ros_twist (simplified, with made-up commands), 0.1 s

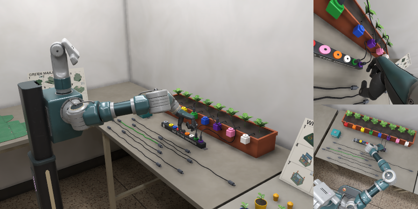R 628 -209 92, -12 -30 -95, 92 -39 1, 16, tips 17 25 106, 17 69 108, 6 43 74, -10 40 66, -21 39 60. Base. Camera -342 -1390 836, 51 78 -35, 83 -56 -4

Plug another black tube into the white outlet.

twist: {linear: {x: -0.063, y: -0.066, z: -0.053}, angular: {x: -0.63, y: 0.27, z: 0.63}}
gripper: {position: 0.017}
thumb: {thumb_x: 0.000, thumb_y: 0.000, thumb_z: 0.000}
index: {index_x: 0.000, index_y: 0.000, index_z: 0.000}
middle: {middle_x: 0.000, middle_y: 0.000, middle_z: 0.000}
ring: {ring_x: 0.000, ring_y: 0.000, ring_z: 0.000}
little: {little_x: 0.000, little_y: 0.000, little_z: 0.000}
cmd_vel: {linear: {x: 0.000, y: 0.000}, angular: {z: 0.00}}
